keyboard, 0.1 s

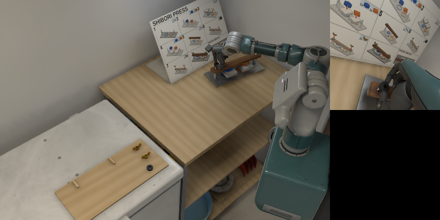R 241 1095 1393, -2 100 0, -22 -1 97, 10, tips 17 29 106, 18 63 108, 6 44 66, -10 41 59, -22 41 53. Base. Camera 1179, 0 70 71, 100 0 0

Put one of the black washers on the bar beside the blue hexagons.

> f1 x2
